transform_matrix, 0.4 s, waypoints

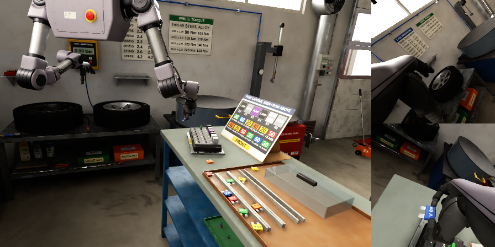R 385 -370 98, -15 -2 -99, 96 24 -16, 14, tips 15 26 108, 22 65 110, 5 45 63, -12 43 56, -28 40 51. L 408 288 310, 47 8 -88, -88 10 -46, 96, tips 15 12 123, 26 -105 124, 5 -106 125, -16 -106 122, -40 -102 103. Base. Camera -1001 -590 508, 94 15 -29, 18 -98 5
right matrix: -0.241 0.958 -0.155 0.385 0.970 0.240 -0.022 -0.370 0.016 -0.156 -0.988 0.098; gripper: 0.014; thumb: 0.015 0.026 0.108; index: 0.022 0.065 0.110; middle: 0.005 0.045 0.063; ring: -0.012 0.043 0.056; little: -0.028 0.040 0.051
left matrix: -0.052 -0.880 0.472 0.408 -0.992 0.101 0.079 0.288 -0.117 -0.464 -0.878 0.310; gripper: 0.096; thumb: 0.015 0.012 0.123; index: 0.026 -0.105 0.124; middle: 0.005 -0.106 0.125; ring: -0.016 -0.106 0.122; little: -0.040 -0.102 0.103
base: 0.000 0.000 0.000

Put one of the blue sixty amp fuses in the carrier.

right matrix: -0.066 0.996 -0.052 0.374 0.971 0.053 -0.233 -0.398 -0.230 -0.066 -0.971 0.111; gripper: 0.000; thumb: 0.018 0.045 0.100; index: 0.021 0.047 0.099; middle: 0.005 0.045 0.062
left matrix: -0.052 -0.880 0.472 0.408 -0.992 0.101 0.080 0.288 -0.118 -0.464 -0.878 0.310
